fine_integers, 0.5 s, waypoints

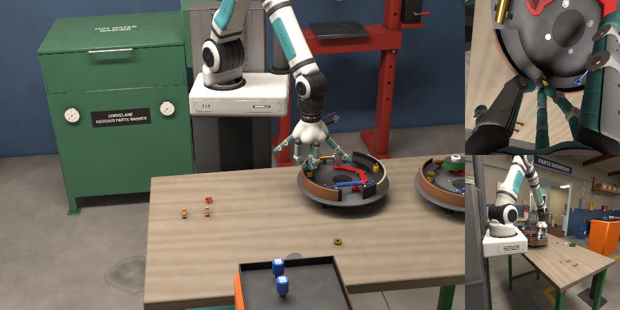R 398 291 112, 1 0 -100, 97 -24 1, 7, tips 0 -11 146, 110 -36 132, 7 9 145, -8 9 145, -112 -36 130. Base. Camera 1966 267 1006, -87 -11 -48, -11 99 -4
39795,29062,11169,24698,19345,151,710,0,-1145,14560,11004,-3590,13178,708,888,14503,-759,908,14517,-11231,-3641,12973,0,0,0

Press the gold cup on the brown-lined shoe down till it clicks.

39551,28953,9333,24700,19349,79,0,0,-396,14200,10842,-3517,13289,392,471,14279,-369,490,14286,-10825,-3506,13280,-19,9,3
